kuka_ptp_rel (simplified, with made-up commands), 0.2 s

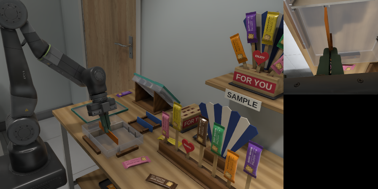R joints 7 11 121 -31 48 104, 343 -179 72, 1 -39 -92, 100 1 1, 2. Torso joints 300. Base. Camera -69 -975 628, 54 74 -41, 81 -59 1

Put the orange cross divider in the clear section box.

PTP_REL {A1 0.60, A2 0.64, A3 0.12, A4 -0.29, A5 -0.77, A6 -0.10}
GRIP(0.0)
